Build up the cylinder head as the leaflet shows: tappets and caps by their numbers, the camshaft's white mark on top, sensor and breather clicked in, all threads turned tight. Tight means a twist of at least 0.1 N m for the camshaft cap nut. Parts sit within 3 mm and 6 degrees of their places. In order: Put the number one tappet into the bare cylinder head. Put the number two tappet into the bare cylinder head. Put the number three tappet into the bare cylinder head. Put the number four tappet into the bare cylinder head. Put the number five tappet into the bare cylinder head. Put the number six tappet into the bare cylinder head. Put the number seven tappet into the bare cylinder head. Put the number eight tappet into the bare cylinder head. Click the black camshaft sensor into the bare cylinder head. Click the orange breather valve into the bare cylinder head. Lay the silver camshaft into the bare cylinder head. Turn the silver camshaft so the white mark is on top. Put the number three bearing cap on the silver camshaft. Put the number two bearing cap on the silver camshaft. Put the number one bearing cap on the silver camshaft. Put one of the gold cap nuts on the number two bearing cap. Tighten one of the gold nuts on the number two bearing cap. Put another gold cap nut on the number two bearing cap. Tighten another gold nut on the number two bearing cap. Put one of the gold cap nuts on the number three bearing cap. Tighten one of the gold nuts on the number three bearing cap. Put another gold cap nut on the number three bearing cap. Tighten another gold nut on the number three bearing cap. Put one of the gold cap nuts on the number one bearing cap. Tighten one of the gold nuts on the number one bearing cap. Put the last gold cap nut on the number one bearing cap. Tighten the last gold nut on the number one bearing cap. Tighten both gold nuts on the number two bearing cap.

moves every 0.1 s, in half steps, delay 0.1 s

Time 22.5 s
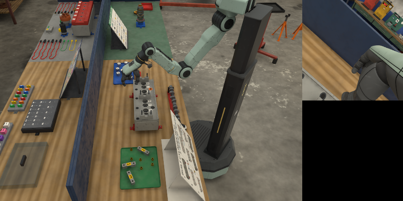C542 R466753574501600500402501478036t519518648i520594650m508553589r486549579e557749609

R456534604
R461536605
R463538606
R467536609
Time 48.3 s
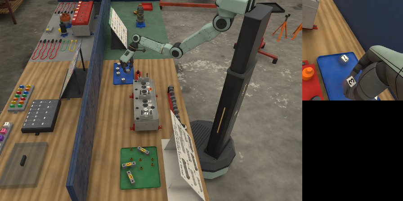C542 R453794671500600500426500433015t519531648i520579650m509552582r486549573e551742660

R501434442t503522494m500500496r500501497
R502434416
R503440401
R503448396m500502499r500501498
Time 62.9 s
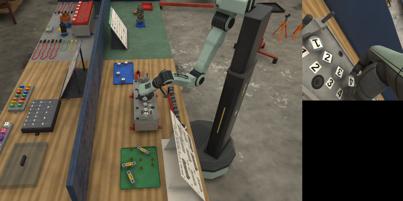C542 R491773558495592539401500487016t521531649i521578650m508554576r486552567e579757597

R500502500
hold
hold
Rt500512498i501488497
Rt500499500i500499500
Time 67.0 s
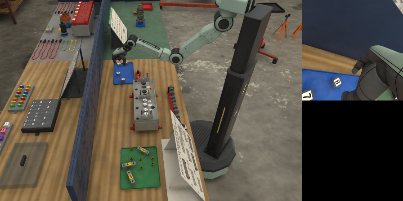C542 R438781673504600507409501542035t520519649i520594650m508552589r486548580e547744643

R482538611494512507500
R484538609495512504500
R485538602495510504500
R488530582498508505500
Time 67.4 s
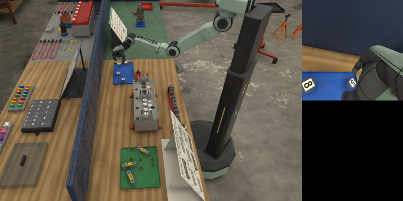C542 R434789697502600501414501550035t520519649i520594650m508552589r486548580e543737655

R492520559500508504500
R494510530
hold
hold
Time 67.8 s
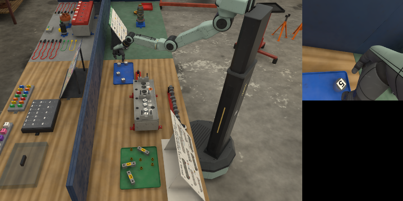C542 R433793708500600500416501554035t520519649i520594650m508552589r486548580e540729663

hold
hold
hold
R495518491t500503500i500497500
R492536484t500505500i500495500
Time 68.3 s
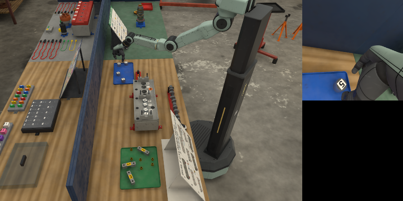C542 R433793708500600500416500554035t520519649i520594650m508552589r486548580e540729662

R495542487
R498538494t500504500i500496500
R500522500500498500500t500504500i500496500
R501506502i500496500
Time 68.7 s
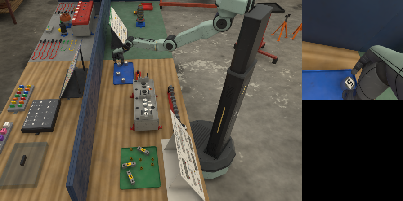C542 R431802705500600500416500554028t520524649i520589650m508552589r486548580e538727662

Rt500504500i500496500
R500500500500502500500t500504500i500496500
Rt500504500i500496500
Rt499504500i500496500
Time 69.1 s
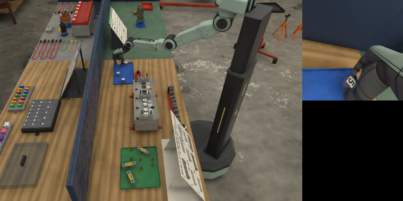C542 R431803706500600500416500554022t520528649i520585650m508552589r486548580e537726662

Rt499504500i500496500
Rt500501500i501496500
Rt501505499i501495499
Rt502513497i502487497m500500497r500500497
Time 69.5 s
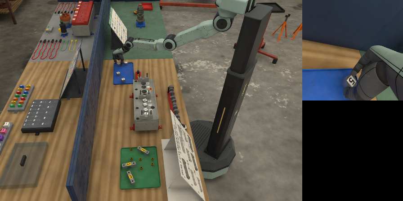C542 R431802706500600500416500554018t519531649i520582650m508552589r486548580e537726662

R502496499500502500500t502522494i502480494m500500496r500500496
R502484499t502522494i503479494
R500470500500498500500t502523493i503478493m500500496r500500496
R500460500m500500496
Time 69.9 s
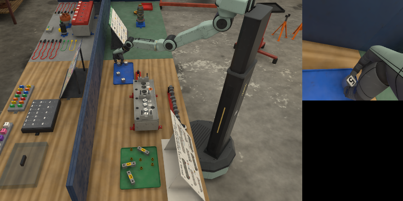C542 R431801705500600500416500555015t520532648i520580650m508552586r486548576e538727661

R500456500m500500496r500500497
R500444496500496500500m500500496r500501497
R501432487500492500500
R505424464500490500500m500500496r500501497
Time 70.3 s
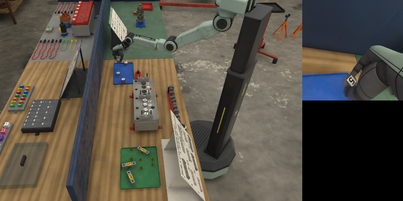C542 R431791705500600500415500553015t520533648i520580650m508553581r486549572e539730661

R510422443500486500500
R513428422499484498500m500501497r500501497
R516440406499484498500
R517452397499486498500
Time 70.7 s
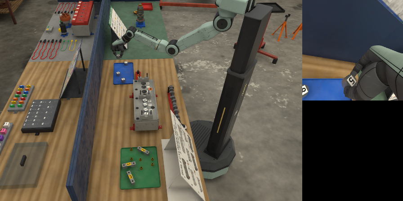C542 R434775694500600501410499544015t520533648i520580650m508553577r486550569e542735656

R518462390497486499500m500501499r500502499
R519470388497486499500
R521474387499486498500
R524476388499486498500
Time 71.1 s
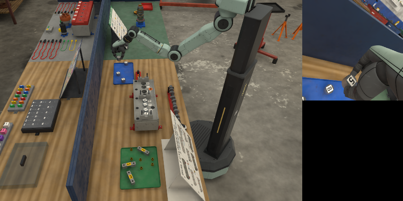C542 R438765671499600500406499535015t520533648i520580650m508554576r486552567e546741647

R526476389499486498500
R531476390497486499500
R537476390497486499500
R542476392499486498500
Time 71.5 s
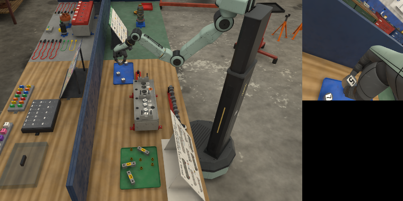C542 R444760647499600500403499525016t520533648i520580650m508554576r486552567e549746637

R546476395499486498500
R549476398499488498500
R554476400499488498500
R559476401499486498500
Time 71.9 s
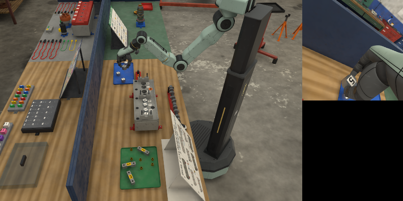C542 R454755624499600501401499515016t520533648i520580650m508554576r486552567e554750627

R562476404499486498500
R564476405499486498500
R567478406499486496500
R570482407499486496500
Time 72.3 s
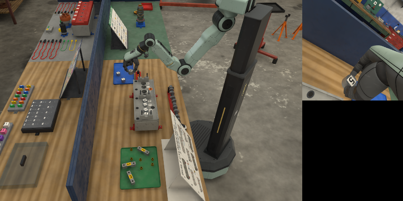C542 R468749603499600501400499505016t520533648i520580650m508554576r486552567e559752619

R570486407499486498500
R568500408499484498500
R565518411499482498500
R545554438499486498500
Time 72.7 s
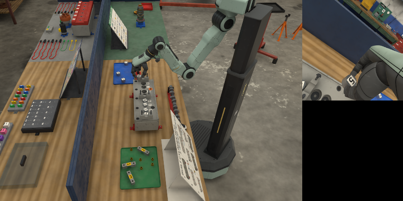C542 R483747583499600501400500494016t520533648i520580650m508554576r486552567e565755610

R522586473497492499500
R506586493
R502564499
R500536500
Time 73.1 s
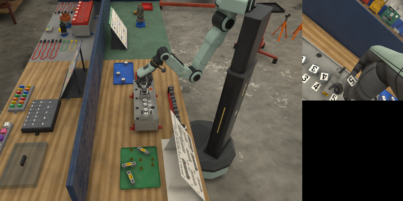C542 R489762574500600500401500487016t520533648i520580650m508554576r486552567e577761612

hold
hold
hold
hold
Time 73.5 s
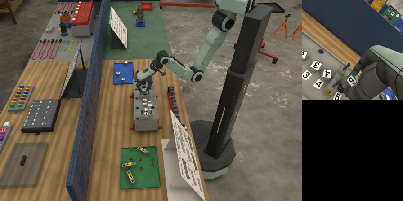C542 R489766574500600500401500487016t520533648i520580650m508554576r486552567e579762613

Rt501521494
R502504499
R504518499503500501500
R504528499
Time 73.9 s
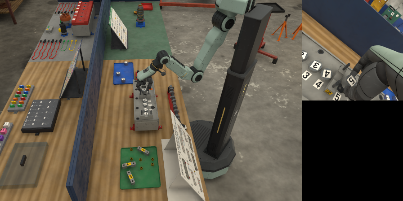C542 R489767574500600500401500487016t520533648i520580650m508554576r486552567e580762613

R504530500501500502500
R503526501
R503520501
R500514500
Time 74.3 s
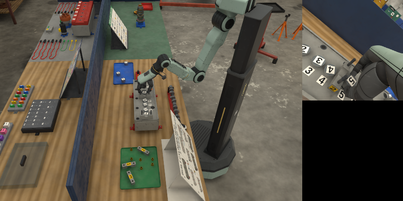C542 R490773574499600501401499487016t520533648i520580650m508554576r486552567e584764615

R500510500
hold
hold
hold
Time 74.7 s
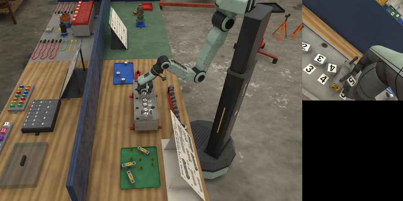C542 R490775574499600501401499487016t520532648i520580650m508554576r486552567e585764615

Rt501519495i503481495
R500500500500502500500t500508498i501492498
R500500500500500500500t500499500i500501500
R500498500500496500500
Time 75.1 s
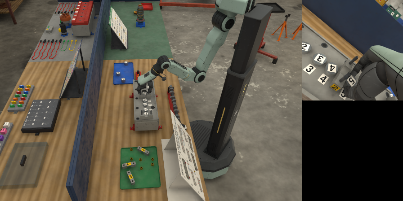C542 R490775574499600501401499488016t520532648i520581650m508554576r486552567e585764615

R500498500500498500500t500499500
Rt500499500i500500499
R500500500500502500500t500498500i500502500
Rt500493500i499506500m500499503r500499502
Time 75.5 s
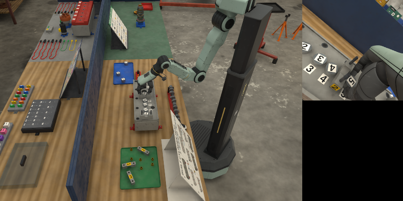C542 R490775574499600501401499486019t520530649i520582650m508554576r486552567e585764615

Rt500492500i499508501m500498508r500497507
Rm500498509r500497508
Ri500503500m500499509r500497508
R500496500t500499500i501500500m500500506r500499506
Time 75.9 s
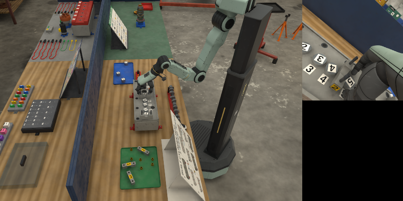C542 R490775574499600501401499487029t520523648i519589650m508552582r486549573e585764615

R500478500t500497500i500503500m500500504
R500452500i500503500
R500420500m500500502r500500501
R500396504
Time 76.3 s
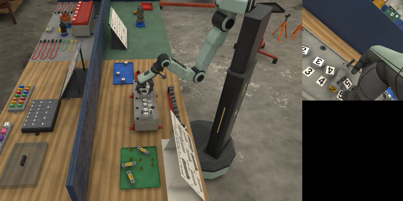C542 R490769574499600501401499487033t519520648i519592650m508552588r486548579e582763614

R492392524
R484404549502498499500
R474438578
R466474603499496498500
